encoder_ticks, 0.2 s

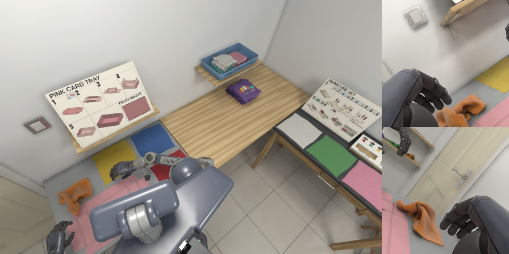R joints 75 38 -104 93 102 -32 -72, 471 -59 139, 31 48 -82, 44 69 57, 41, tips 15 19 124, 21 75 125, 4 75 125, -12 76 121, -27 78 110. L joints 7 -4 37 102 73 -82 -69, 423 252 164, 42 -41 -81, -73 37 -57, 35, tips 15 -22 124, 21 -72 125, 4 -72 125, -13 -73 122, -28 -75 109. Torso joints 635. Base. Camera -93 -5 1225, 36 -45 -81, -76 -65 2
2902,2477,865,3105,3206,1689,1231,41,15,19,124,21,75,125,4,75,125,-12,76,121,-27,78,110,2127,2003,2463,3213,2882,1114,1261,35,15,-22,124,21,-72,125,4,-72,125,-13,-73,122,-28,-75,109,635,0,0,2048

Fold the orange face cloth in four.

2899,2488,865,3116,3201,1694,1250,41,15,20,124,21,74,125,4,74,125,-12,76,121,-27,77,110,2125,2008,2470,3222,2878,1105,1274,35,15,-21,124,21,-72,125,4,-72,125,-13,-73,122,-27,-75,109,609,0,0,2048
